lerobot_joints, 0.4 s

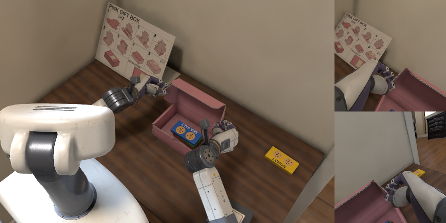R joints 31 17 -54 110 -17 -73 126, 594 14 938, 59 63 -50, 73 -69 0, 0, tips 17 37 124, 24 53 126, 6 51 124, -10 42 56, -22 41 51. L joints 3 33 -6 120 14 -51 94, 584 265 937, 63 -59 -50, -69 -73 0, 1, tips 17 -39 124, 23 -56 126, 6 -53 124, -10 -43 56, -22 -42 51. Torso joints 690. Base. Camera -14 -301 1866, 45 42 -79, 67 -74 -1
{"right_j1.pos": 31.3, "right_j2.pos": 16.5, "right_j3.pos": -53.9, "right_j4.pos": 110.1, "right_j5.pos": -16.6, "right_j6.pos": -72.8, "right_j7.pos": 125.6, "right_grip.pos": 0, "right_thumb_x.pos": 16.6, "right_thumb_y.pos": 36.7, "right_thumb_z.pos": 124.2, "right_index_x.pos": 24.2, "right_index_y.pos": 53.2, "right_index_z.pos": 125.8, "right_middle_x.pos": 6.1, "right_middle_y.pos": 50.6, "right_middle_z.pos": 124.1, "right_ring_x.pos": -10.2, "right_ring_y.pos": 41.6, "right_ring_z.pos": 56.2, "right_little_x.pos": -21.7, "right_little_y.pos": 41.2, "right_little_z.pos": 51.1, "left_j1.pos": 2.6, "left_j2.pos": 33.2, "left_j3.pos": -5.6, "left_j4.pos": 119.5, "left_j5.pos": 13.6, "left_j6.pos": -51.2, "left_j7.pos": 94.0, "left_grip.pos": 1, "left_thumb_x.pos": 16.7, "left_thumb_y.pos": -38.6, "left_thumb_z.pos": 124.5, "left_index_x.pos": 23.4, "left_index_y.pos": -55.6, "left_index_z.pos": 125.9, "left_middle_x.pos": 5.9, "left_middle_y.pos": -53.1, "left_middle_z.pos": 124.3, "left_ring_x.pos": -10.0, "left_ring_y.pos": -43.3, "left_ring_z.pos": 55.6, "left_little_x.pos": -22.0, "left_little_y.pos": -41.9, "left_little_z.pos": 50.8, "t1.pos": 690.4, "forward.pos": 0.0, "left.pos": 0.0, "turn_left.pos": 0.0}

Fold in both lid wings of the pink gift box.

{"right_j1.pos": 29.0, "right_j2.pos": 5.1, "right_j3.pos": -58.1, "right_j4.pos": 104.0, "right_j5.pos": -33.9, "right_j6.pos": -85.0, "right_j7.pos": 134.9, "right_grip.pos": 0, "right_thumb_x.pos": 15.7, "right_thumb_y.pos": 48.5, "right_thumb_z.pos": 120.6, "right_index_x.pos": 22.1, "right_index_y.pos": 47.1, "right_index_z.pos": 123.6, "right_middle_x.pos": 6.2, "right_middle_y.pos": 49.3, "right_middle_z.pos": 123.8, "right_ring_x.pos": -10.3, "right_ring_y.pos": 42.7, "right_ring_z.pos": 55.6, "right_little_x.pos": -21.7, "right_little_y.pos": 42.3, "right_little_z.pos": 50.9, "left_j1.pos": 0.6, "left_j2.pos": 16.8, "left_j3.pos": -9.0, "left_j4.pos": 123.7, "left_j5.pos": -13.2, "left_j6.pos": -59.6, "left_j7.pos": 102.7, "left_grip.pos": 0, "left_thumb_x.pos": 16.1, "left_thumb_y.pos": -49.8, "left_thumb_z.pos": 120.4, "left_index_x.pos": 22.1, "left_index_y.pos": -47.8, "left_index_z.pos": 123.2, "left_middle_x.pos": 5.5, "left_middle_y.pos": -50.8, "left_middle_z.pos": 123.4, "left_ring_x.pos": -10.1, "left_ring_y.pos": -43.5, "left_ring_z.pos": 55.5, "left_little_x.pos": -21.4, "left_little_y.pos": -41.5, "left_little_z.pos": 51.2, "t1.pos": 690.3, "forward.pos": 0.0, "left.pos": 0.0, "turn_left.pos": 0.0}
